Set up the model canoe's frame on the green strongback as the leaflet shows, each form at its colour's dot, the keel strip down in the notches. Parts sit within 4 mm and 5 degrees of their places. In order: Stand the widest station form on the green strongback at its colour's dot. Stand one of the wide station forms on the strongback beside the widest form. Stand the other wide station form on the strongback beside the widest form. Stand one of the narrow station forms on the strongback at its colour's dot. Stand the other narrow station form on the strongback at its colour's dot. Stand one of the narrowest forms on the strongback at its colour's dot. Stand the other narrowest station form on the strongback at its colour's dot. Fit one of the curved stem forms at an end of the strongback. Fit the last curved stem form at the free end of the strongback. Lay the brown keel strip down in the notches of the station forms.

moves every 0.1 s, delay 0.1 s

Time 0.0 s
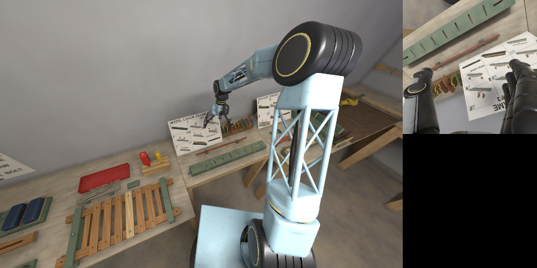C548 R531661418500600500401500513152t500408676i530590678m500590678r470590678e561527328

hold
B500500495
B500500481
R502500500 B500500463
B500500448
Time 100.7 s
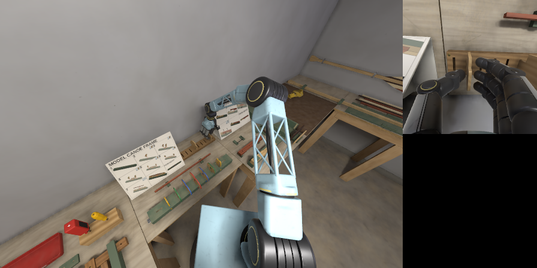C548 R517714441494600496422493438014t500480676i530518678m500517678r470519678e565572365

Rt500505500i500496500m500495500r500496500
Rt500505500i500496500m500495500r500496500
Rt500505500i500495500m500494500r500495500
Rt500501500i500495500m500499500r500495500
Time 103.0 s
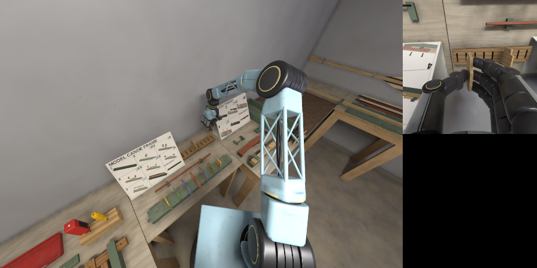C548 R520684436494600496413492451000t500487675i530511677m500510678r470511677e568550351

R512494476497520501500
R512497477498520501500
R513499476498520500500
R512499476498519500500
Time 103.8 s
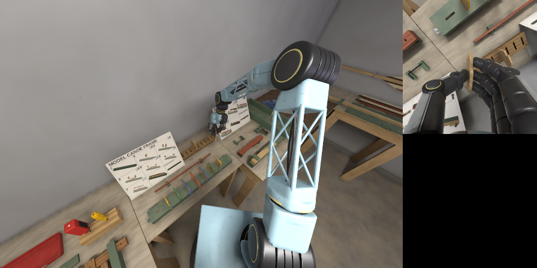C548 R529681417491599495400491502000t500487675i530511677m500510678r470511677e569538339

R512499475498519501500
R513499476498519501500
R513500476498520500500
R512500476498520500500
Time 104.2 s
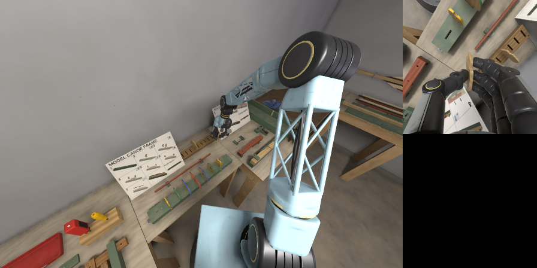C548 R534681407488599496405490530000t500487675i530511677m500510678r470511677e570531332

R512500476498519500500
R513501476497519500500
R512504477497519500500
R511508478498518500500
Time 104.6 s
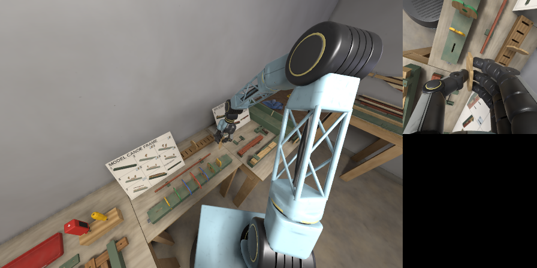C548 R540681396487599496419492558000t500487675i530511677m500510678r470511677e569526325

R511515479498517500500
R511521480498515500500
R508530486499511500500
R504535492499507500500
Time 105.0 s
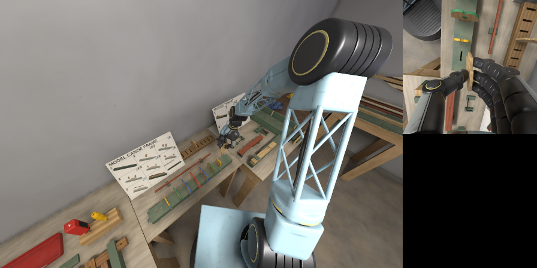C548 R544688388486599497435493576000t500487675i530511677m500510678r470511677e569526326

R502534496
R501527499500501500500
R500515499
hold
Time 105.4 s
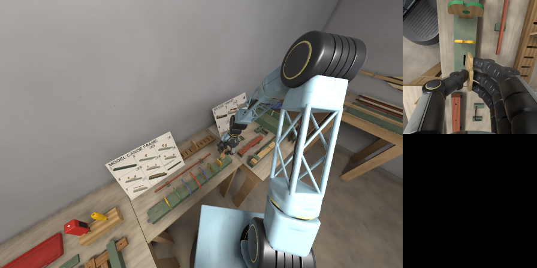C548 R545701387486599497438494579000t500488675i530511677m500510678r470511677e570533334

hold
hold
R501500500
R502501499501501501500
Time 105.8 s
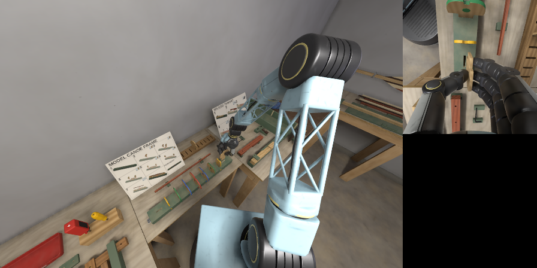C548 R545702387486599497438494578000t500488675i530511677m500510678r470511677e570533334

R502502497502501501500
R503502496502501501500
R503502495
R503502495501501501500
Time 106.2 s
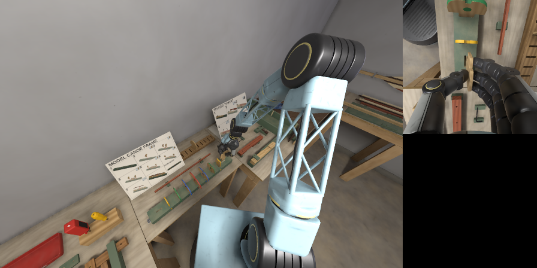C548 R546702385485599499439491579000t500488675i530511677m500510678r470511677e572532333

R503502496
R502503497501500501500
R500504499
R500504500
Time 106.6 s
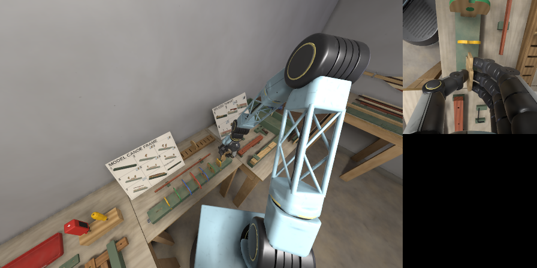C548 R547704384484599501440490579000t500488675i530511677m500510678r470511677e574533333

R501503500
R502503501501500500500
R503502501501500499500
R500502500502500497500
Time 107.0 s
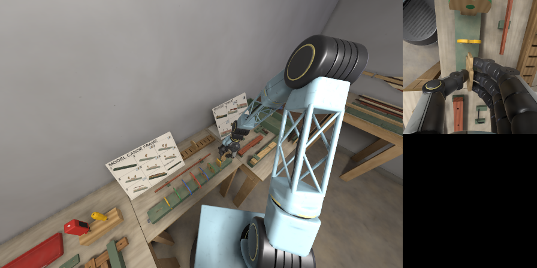C548 R547705385484599501440489579000t500488675i530511677m500510678r470511677e574533334

R497502498503500496500
R495503497504500495500
R496503497504500495500
R496503497504500495500t500524487m500483492r500487494
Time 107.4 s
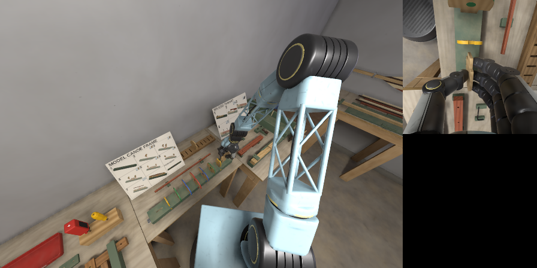C548 R546706384489599505439489579000t500488675i530511677m500511678r470511678e568533334

R497503498503500496500
R497504498503500496500
R498504497502500497500
R498505498
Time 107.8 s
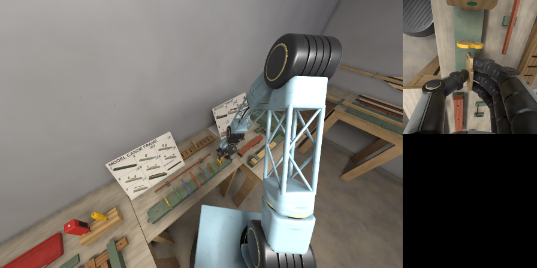C548 R545708383495599510439489578000t500487675i530511677m500510678r470511677e558532334

R499505499
R500506500500500499500
R500505500
hold
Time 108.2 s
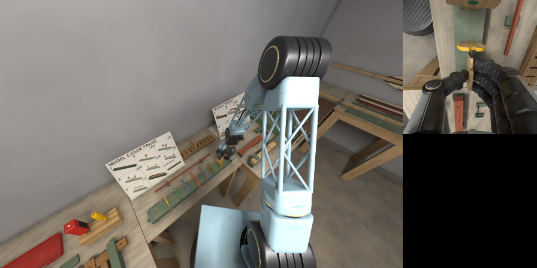C548 R545710383496599510439490578000t500487675i530511677m500510678r470511677e556533335

hold
hold
hold
R500501500t500518491i500491496m500487494r500491496
Rt500506498i500497499m500496499r500497499
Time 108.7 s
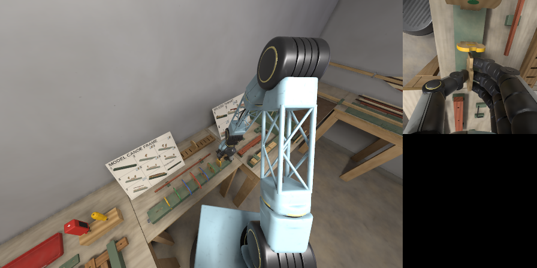C548 R545710383496599510439490578000t500487675i530511677m500510678r470511677e556533336

Rt500499500i500501500m500501500r500501500
hold
Rt500499500i500501500r500501500
Ri500501500m500501500
Rt500498500i500503500m500503500r500503500
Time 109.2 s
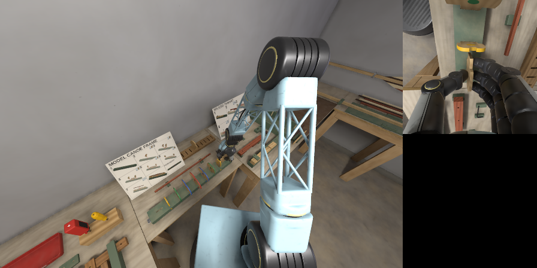C548 R545710383496599510439490578004t500485676i530513678m500512678r470513678e556533336

Rt500493499i500506500m500508499r500507500
Rt500489499i500510500m500511499r500510500
Rt500489500i500510500m500511500r500511500
Rr500507500
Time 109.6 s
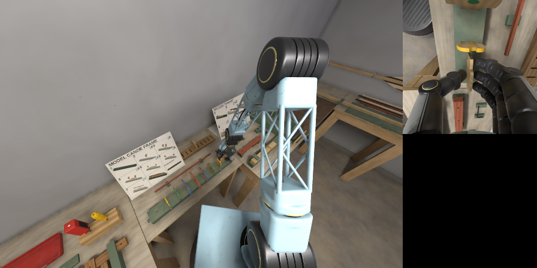C548 R545710383496599510439490578020t500478675i530520678m500521678r470520678e556533336

hold
Rm500501500
hold
hold
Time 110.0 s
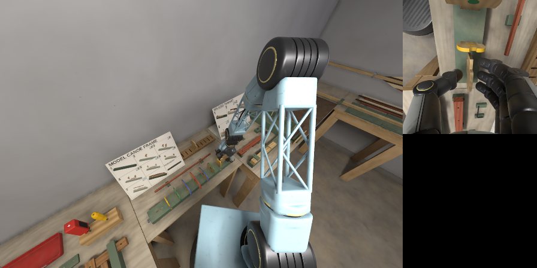C548 R545710383496599510439490578030t500473676i530525678m500526678r470525678e556533336

R500499500
R500497500
R499487500
R498476501500498501500
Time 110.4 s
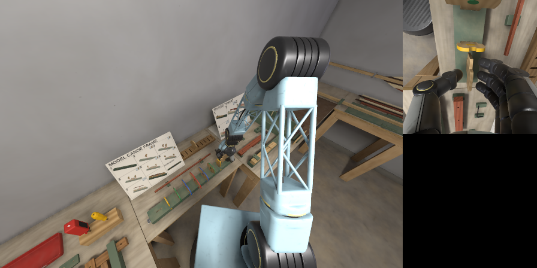C548 R545709382496599510439490578030t500472676i530525678m500526678r470525678e556532334

R491465506500493500500
R484463510500487500500
R476471514499482500500
R475483515499480499500
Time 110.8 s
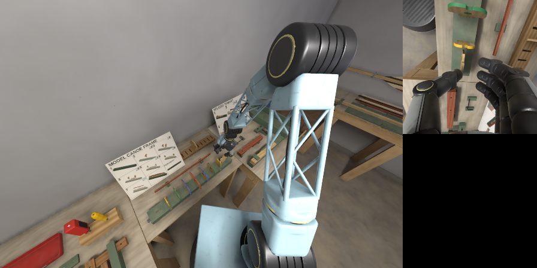C548 R539695386494599509427489567030t500472676i530525678m500526678r470525678e557525326

R475493517499480499500
R473498516499480500500
R474500516499480500500
R475500516500480500500
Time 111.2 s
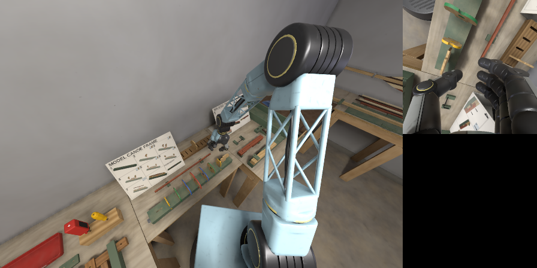C548 R528693392493600506411491544030t500472676i530525678m500526678r470525678e557528329

R474500516500480500500
R473500515500480500500
R474500516500479500500
R474500516499479500500
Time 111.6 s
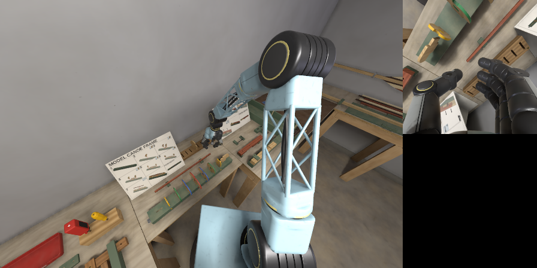C548 R517693399492600503402492516030t500472676i530525678m500526678r470525678e556532335

R474500516499480500500
R474500516500480500500
R473500515500480500500
R473500515500480500500
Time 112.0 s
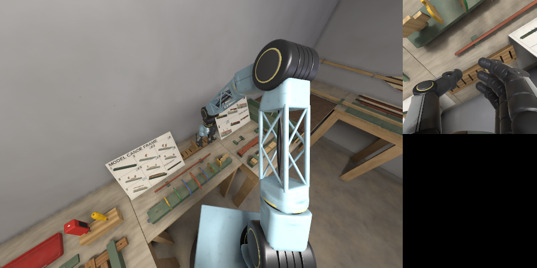C548 R508693404492600500401492490030t500472676i530525678m500526678r470525678e556537339

R474500516500480500500
R474501515500480500500
R475504514500481500500
R476508514500481500500
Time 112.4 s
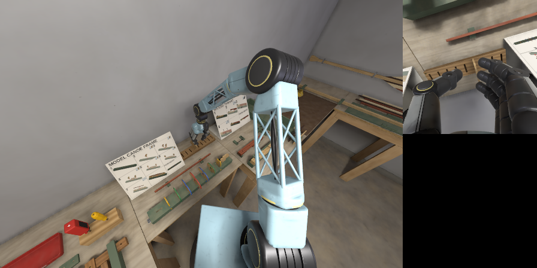C548 R497693411493600497408492463030t500472676i530525678m500526678r470525678e554544346

R477515514500482500500
R479523512500484500500
R485532508500489500500
R491537505500493500500
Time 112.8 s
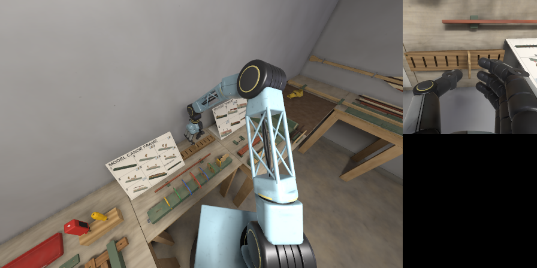C548 R488702416494600495420492440030t500472676i530525678m500526678r470525678e550556356

R496534502
R499527500
R501515500
hold
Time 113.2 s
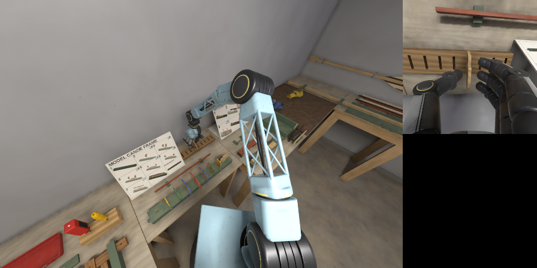C548 R487714417495600494422492438030t500472676i530525678m500526678r470525678e547564361

hold
hold
R501499499501500500500t500502500i500499500m500498500r500499500
R502499499t500505500i500496500m500495500r500496500
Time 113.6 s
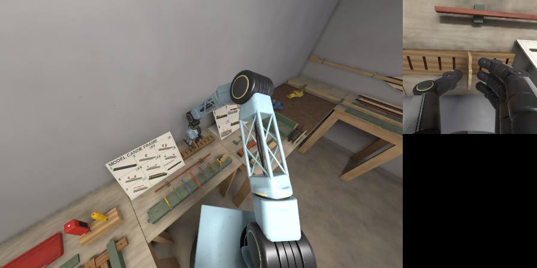C548 R487714417495600495422493438029t500473676i530525678m500525678r470525678e547564360

hold
Rt500505500i500496500m500495500r500496500
Rt500505500i500496500m500495500r500496500
Rt500505500i500496500m500495500r500496500
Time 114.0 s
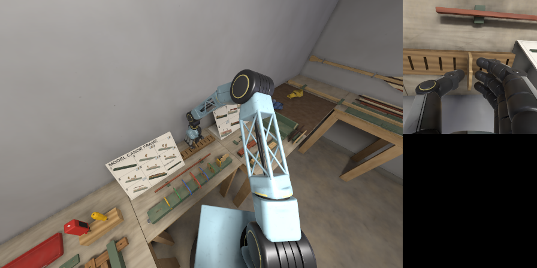C548 R487714417495600495422493438018t500478676i530520678m500519678r470521678e547563360

Rt500505500i500496500m500495500r500496500
Rt500505500i500496500m500495500r500496500
Rt500505500i500496500m500495500r500496500
Rt500505500i500496500m500495500r500496500
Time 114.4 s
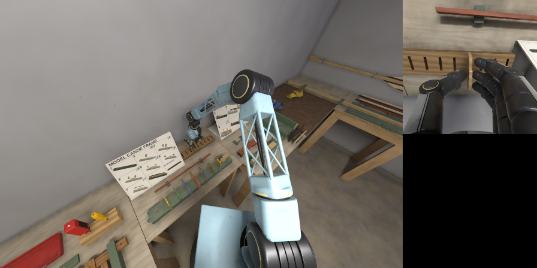C548 R487714417495600495422493438006t500484676i530516678m500513678r470516678e547563360

Rt500505500i500496500m500495500r500496500
Rt500499500i500496500m500499500r500496500
Rt500499500i500496500r500496500
Ri500501500m500500499r500495500
